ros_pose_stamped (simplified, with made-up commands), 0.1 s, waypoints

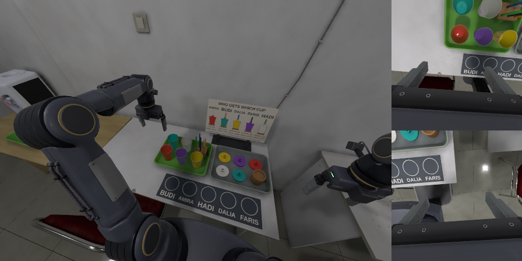R 310 -334 358, 0 0 -100, 0 -100 0, 110. L 470 363 338, 0 0 -100, 0 -100 0, 110. Base. Camera 53 26 789, 69 19 -70, 27 -96 0
right_pose: {position: {x: 0.3105, y: -0.3337, z: 0.3580}, orientation: {x: 1.000, y: 0.000, z: -0.001, w: 0.001}}
right_gripper: {position: 0.1100}
left_pose: {position: {x: 0.4700, y: 0.3626, z: 0.3378}, orientation: {x: 1.000, y: 0.000, z: -0.001, w: 0.001}}
left_gripper: {position: 0.1100}
base: {forward: 0.0000, left: 0.0000, turn_left: 0.000}

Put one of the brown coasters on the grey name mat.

right_pose: {position: {x: 0.3092, y: -0.3351, z: 0.3579}, orientation: {x: 1.000, y: 0.000, z: 0.000, w: 0.000}}
left_pose: {position: {x: 0.4698, y: 0.3621, z: 0.3380}, orientation: {x: 1.000, y: 0.000, z: 0.000, w: 0.000}}
base: {forward: 0.0056, left: 0.0105, turn_left: -0.002}
